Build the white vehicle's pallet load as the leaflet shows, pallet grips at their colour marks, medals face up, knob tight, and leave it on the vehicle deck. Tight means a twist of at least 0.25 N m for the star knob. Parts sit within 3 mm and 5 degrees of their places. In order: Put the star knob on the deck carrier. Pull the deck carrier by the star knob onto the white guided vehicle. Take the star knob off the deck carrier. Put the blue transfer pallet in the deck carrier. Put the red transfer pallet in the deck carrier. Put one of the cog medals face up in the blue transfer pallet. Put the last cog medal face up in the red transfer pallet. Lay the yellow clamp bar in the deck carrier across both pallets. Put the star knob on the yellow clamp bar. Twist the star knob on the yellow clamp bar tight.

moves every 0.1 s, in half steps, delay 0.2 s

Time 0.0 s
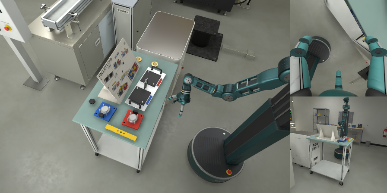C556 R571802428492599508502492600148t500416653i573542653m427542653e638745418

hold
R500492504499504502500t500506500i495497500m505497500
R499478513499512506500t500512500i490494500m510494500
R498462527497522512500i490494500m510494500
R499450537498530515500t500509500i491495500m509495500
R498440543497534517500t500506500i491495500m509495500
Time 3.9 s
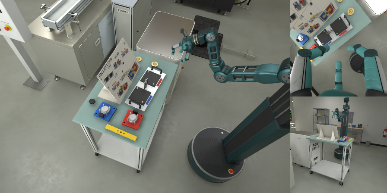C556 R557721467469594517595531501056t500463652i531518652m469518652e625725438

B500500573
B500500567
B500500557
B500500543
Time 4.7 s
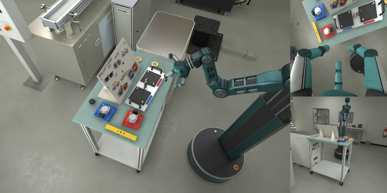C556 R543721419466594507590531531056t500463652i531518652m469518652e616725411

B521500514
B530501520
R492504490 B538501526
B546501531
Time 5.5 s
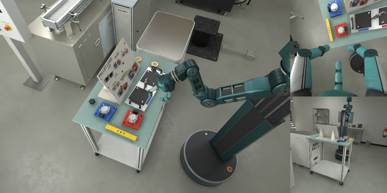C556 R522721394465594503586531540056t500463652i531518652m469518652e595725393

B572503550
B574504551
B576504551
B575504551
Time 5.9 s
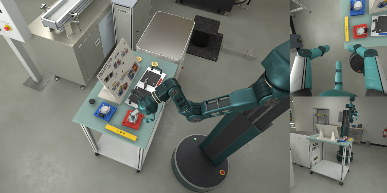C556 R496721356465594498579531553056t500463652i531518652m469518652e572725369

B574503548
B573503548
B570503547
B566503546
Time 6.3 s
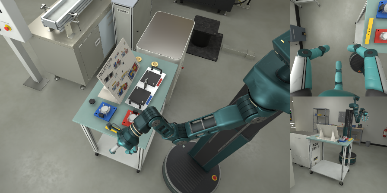C556 R478721319466594493572531562056t500463652i531518652m469518652e549725339

R503498499 B561503542
B556502538
B549502532
B542502528
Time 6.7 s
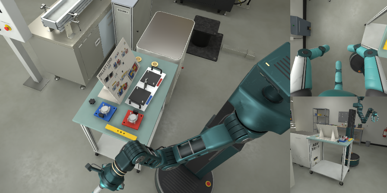C556 R464721276467594488562530572056t500463652i531518652m469518652e533725309

B534501523
B527501516
R500498507 B518501510
B509501506
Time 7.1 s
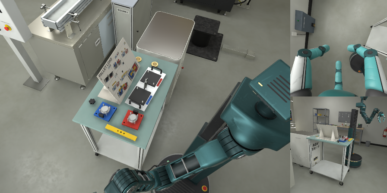C556 R460721253468594486557530577056t500463652i531518652m469518652e525725288

B505501499
B508501493
B516500484
B524500473
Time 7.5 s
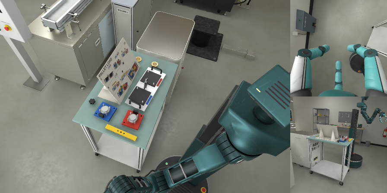C556 R458721248468594486556531577056t500463652i531518652m469518652e522725283

R493506491 B533499463
B541499455
B548498447
R496500502 B553497440
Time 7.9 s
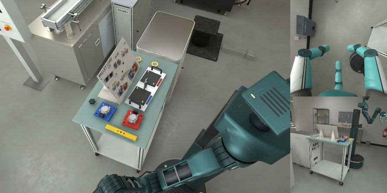C556 R447720250467594488561531573056t500463652i531518652m469518652e515725281

B559496433
B564496429
B568495426
B572494422
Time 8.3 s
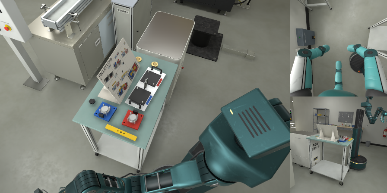C556 R423720259466594493572531562056t500463652i531518652m469518652e496725278

B575494420
R498502503 B576494420
B577493420
B576493420
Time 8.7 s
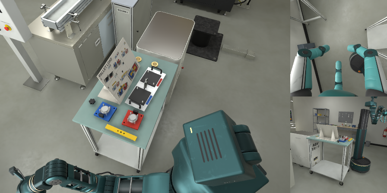C556 R393720275465594501584531545056t500463652i531518652m469518652e470725278

B575494424
B572494428
B570494430
B565495433
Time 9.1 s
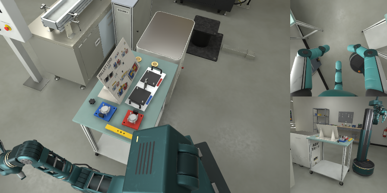C556 R367721300466594509592531525056t500463652i531518652m469518652e443725285

B560496440
B555496445
R504498500 B549497450
B542497458
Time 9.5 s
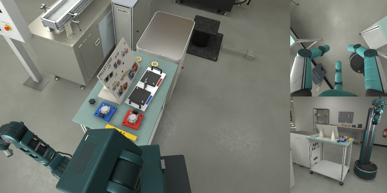C556 R350721324469594515595530507056t500463652i531518652m469518652e421725296

B534498466
R504496498 B527498474
B519499483
R505496496 B511499491
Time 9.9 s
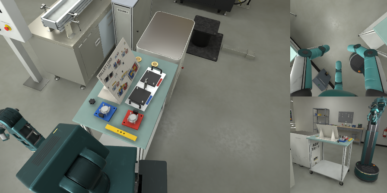C556 R341721341471594519595530495056t500463652i531518652m469518652e408725305

B506499494
B508499486
B516498471
R498502503 B527498457
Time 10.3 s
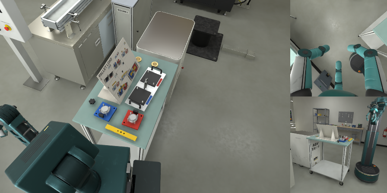C556 R339721345471594519595531493056t500463652i531518652m469518652e403725308

B536497448
R489508507 B542497441
B546497433
R501500503 B548497430
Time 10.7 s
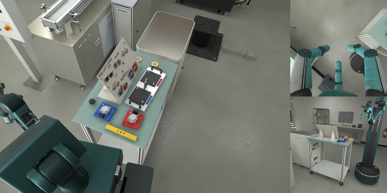C556 R341720361473594523593531482056t500463652i531518652m469518652e399725318

B548496429
B545497432
B540497441
B533498452
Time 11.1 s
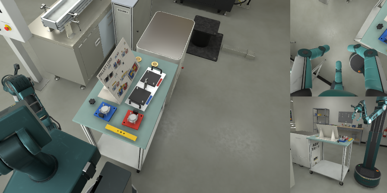C556 R345721392479594528587531462056t500463652i531518652m469518652e393725336

B525499465
R503496495 B515499482
R502496492
hold
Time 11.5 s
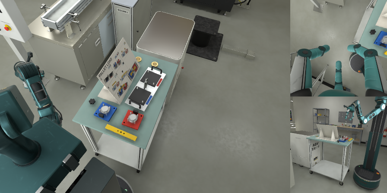C556 R351721414484594530581530449056t500463652i531518652m469518652e391725350

R502496492
hold
hold
hold
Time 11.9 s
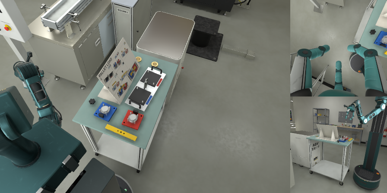C556 R351720413484594531580531449056t500463652i531518652m469518652e390725351

hold
hold
hold
R501500498
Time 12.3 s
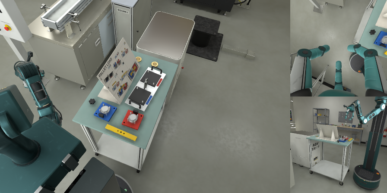C556 R352721414484594531580531448056t500463652i531518652m469518652e390725351

R500512500e500512500
R499528502e500526500
R499544502e501542498
R500552500e502550497
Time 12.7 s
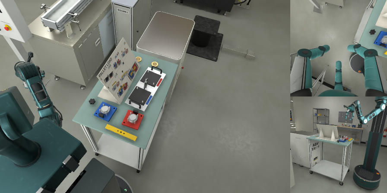C556 R352722414484594531580531448056t500463652i531518652m469518652e390726351

R501556498e502552497
R501550498e501550498
R500544500e500546500
R500544500e500544500
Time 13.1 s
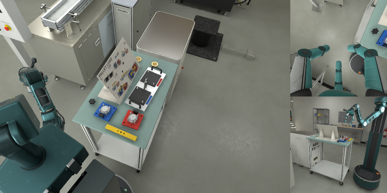C556 R352732414484594531580531448056t500463652i531518652m469518652e391736351

R500542500e500542500
R500538500e499540502
R500528500e496534507
hold
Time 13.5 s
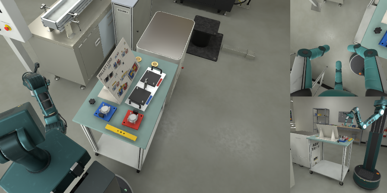C556 R352742414484594531580531448056t500463652i531518652m469518652e391745350

hold
hold
hold
hold
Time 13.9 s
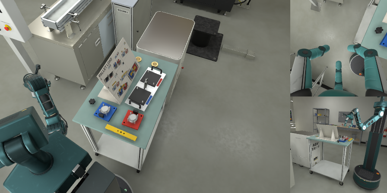C556 R352744414484594531580531448056t500463652i531518652m469518652e390749351

R500502500
R500510500e500510500
R500526500e500526500
R498542499e501542498
R498554499e500550496
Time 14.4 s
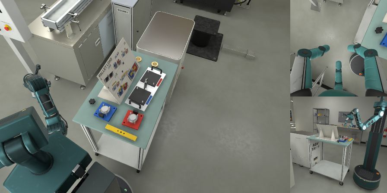C556 R352745414484594531580531448056t500463652i531518652m469518652e390750351

R500554500e502552497
R500550500e501550498
R500546500e500546500
R500544500e500544500
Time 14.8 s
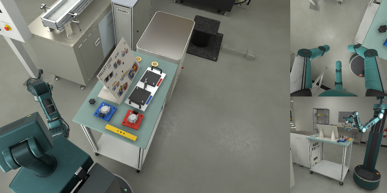C556 R352755414484594531580531448056t500463652i531518652m469518652e390759351

R500536500e498538503
R500518500e497524505
R500504500
hold
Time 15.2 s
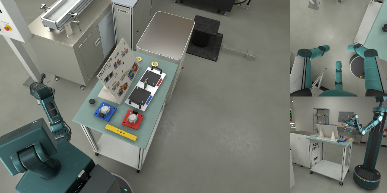C556 R352764414484594531580531448056t500463652i531518652m469518652e390768351

hold
hold
R518514509501500498500
R539526516500498496500
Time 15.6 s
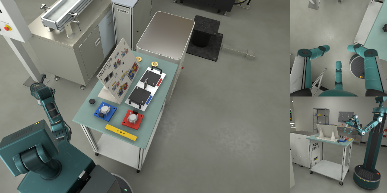C556 R352764414484594531580531448056t500463652i531518652m469518652e390769351

R564542526500498496500
R578548533501498494500
R588556536502496492500
R588556536502496492500
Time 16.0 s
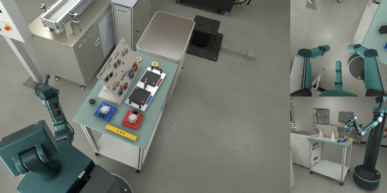C556 R357768416485594531581529449056t500463652i531518652m469518652e395771351

R588558536501496491500
R589558539501498491500
R589558539495498492500
R589558539491496492500
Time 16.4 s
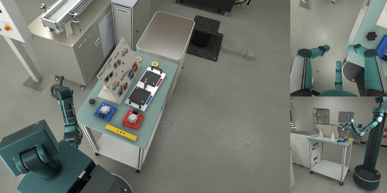C556 R375779423489594532583526451056t500463652i531518652m469518652e406776350

R589554539482496491500
R589556539476496490500
R582550537470498492500
R569544532469498493500
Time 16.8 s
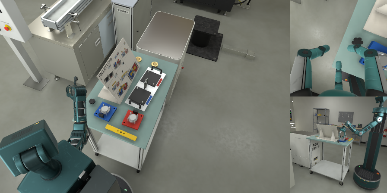C556 R395792431495597525586517452056t500463652i531518652m469518652e415774352

R552532522474498494500
R534522513481498496500
R516510505
hold
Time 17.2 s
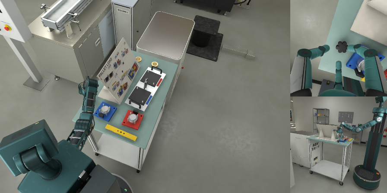C556 R410802437499600504588503452056t500463652i531518652m469518652e421760363

hold
R500500500
hold
hold
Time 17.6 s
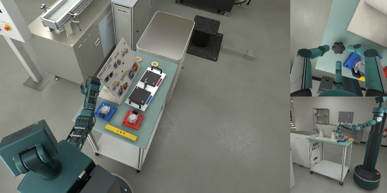C556 R412803438500600500588500452056t500463652i531518652m469518652e422757364

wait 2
R499514497498500499500i499499500m501499500
R499528495t500504499i494497498m506497498
R498538496t500501500i498499500m502499500
R498536499t500502500i497498499m503498499
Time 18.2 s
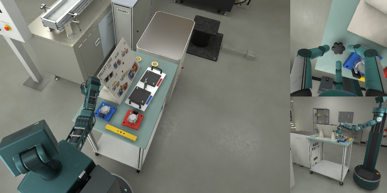C556 R412804438500600500588500452056t500463652i531518652m469518652e422757364

R501534498t500506499i493496498m507496498
R501528498t500500501i501501501m499501501
R501516498t500499501
R500506500t500497501
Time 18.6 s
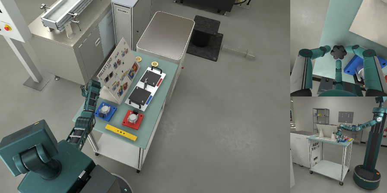C556 R412812437500600499588499452043t500468651i525515651m475515651e422759364

hold
Rt500503500i497498500m503498500
Rt500509500i492495500m508495500
Rt500502499i498499499m502499499
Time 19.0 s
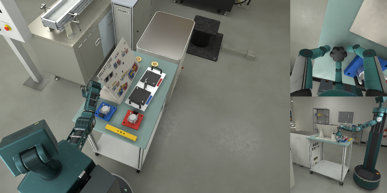C556 R412813437500600500588500452051t500466653i529517653m471517653e422759363

Rt500505498i493496497m507496497
Rt500504500i497498500m503498500
Rt500503501
Rt500499500i500500501m500500501
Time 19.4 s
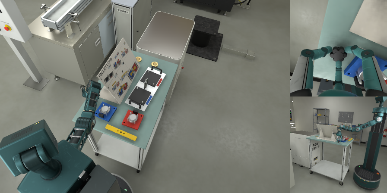C556 R412813437500600500588500452038t500472651i523513651m477513651e422759363

Rt500502498i494497497m506497497
Rt500507496i489494494m511494494
Rt500509497i488493494m513493494
hold
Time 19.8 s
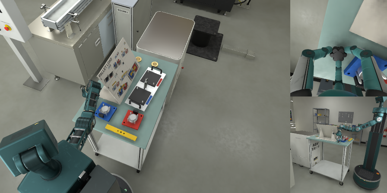C556 R412813437500600500588500452037t500472652i523513652m477513652e422759363

hold
hold
R500478500
R500454500
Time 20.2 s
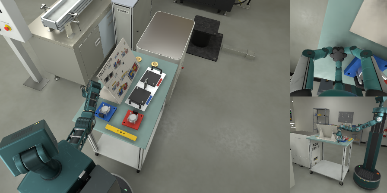C556 R412813437500600500588500452034t500474651i522512651m478513651e422759363

R503438495507500500500
R505438484514500499500
R510442471525502501500
R515440460531502502500
